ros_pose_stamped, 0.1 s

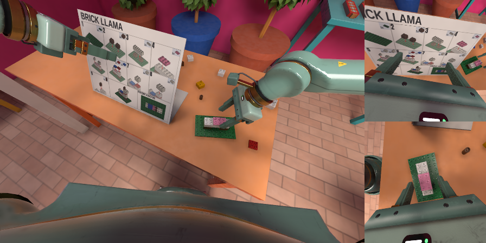R 437 -118 79, 0 41 -91, 100 0 0, 61. L 520 274 252, 61 -35 -71, -50 -86 0, 110. Base. Camera 205 6 453, 47 4 -88, 9 -100 0
right_pose: {position: {x: 0.4370, y: -0.1182, z: 0.0794}, orientation: {x: -0.690, y: -0.692, z: -0.149, w: 0.150}}
right_gripper: {position: 0.0612}
left_pose: {position: {x: 0.5196, y: 0.2735, z: 0.2515}, orientation: {x: 0.893, y: -0.242, z: 0.367, w: 0.098}}
left_gripper: {position: 0.1100}
base: {forward: 0.0000, left: 0.0000, turn_left: 0.000}

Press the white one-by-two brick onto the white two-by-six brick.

right_pose: {position: {x: 0.4572, y: -0.1523, z: 0.0879}, orientation: {x: -0.731, y: -0.649, z: -0.157, w: 0.141}}
right_gripper: {position: 0.0619}
left_pose: {position: {x: 0.5196, y: 0.2733, z: 0.2511}, orientation: {x: 0.893, y: -0.242, z: 0.367, w: 0.098}}
base: {forward: -0.0001, left: -0.0001, turn_left: 0.000}
